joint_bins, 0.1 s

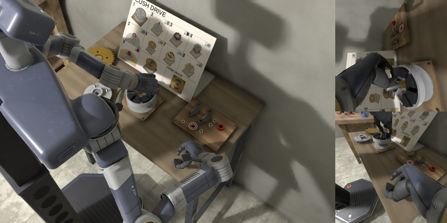R joints 99 49 -96 87 97 -84 -48, 316 -292 44, -38 37 -85, 70 72 0, 22, tips 15 21 124, 15 73 125, 6 44 74, -10 40 66, -21 39 59. L joints 19 46 -94 109 4 -85 24, 423 -16 104, 38 35 -86, -65 76 2, 13, tips 15 -28 124, 15 -66 125, 7 -45 63, -10 -42 56, -22 -42 51. Torso joints 661. Base. Camera -115 -685 1226, 39 40 -83, 72 -69 0

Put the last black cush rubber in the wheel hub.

128 126 127 126 127 129 126 59 128 128 128 128 128 128 128 128 128 128 128 128 128 128 128 129 127 126 127 126 130 129 0 128 128 128 128 128 128 128 128 128 128 128 128 128 128 128 128 128 128 128
